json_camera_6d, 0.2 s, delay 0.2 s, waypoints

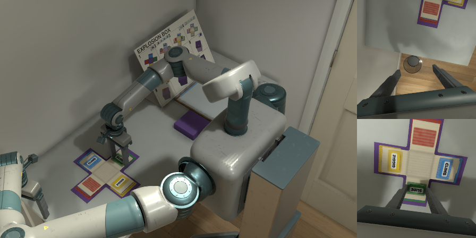R -244 161 1787, 0 68 73, -77 -46 44, 63. L -515 316 1504, 1 69 73, 94 24 -24, 110. Base. Camera 1431, 0 -68 -73
{"right": {"position": [-0.244, 0.161, 1.787], "rotation": [-0.636, 0.564, -0.527, -0.772, -0.463, 0.435], "gripper": 0.063}, "left": {"position": [-0.515, 0.316, 1.504], "rotation": [0.338, -0.685, 0.645, 0.941, 0.242, -0.237], "gripper": 0.110}, "base": [0.000, 0.000, 0.000]}

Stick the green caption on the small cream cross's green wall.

{"right": {"position": [-0.245, 0.156, 1.782], "rotation": [-0.628, 0.571, -0.529, -0.778, -0.455, 0.432], "gripper": 0.062}, "left": {"position": [-0.515, 0.315, 1.504], "rotation": [0.338, -0.685, 0.646, 0.941, 0.242, -0.237], "gripper": 0.110}, "base": [0.000, 0.000, 0.000]}
